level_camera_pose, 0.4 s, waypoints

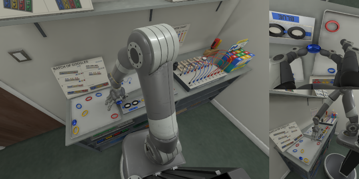R -135 700 425, -6 100 -3, -88 -7 -47, 36, tips 0 -32 158, 30 94 176, 0 27 160, -30 97 176. Base. Camera 1593, 0 78 62, 100 0 0
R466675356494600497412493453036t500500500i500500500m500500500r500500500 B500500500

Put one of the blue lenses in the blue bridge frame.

R483679353495600497411494455022t500506498m500491496
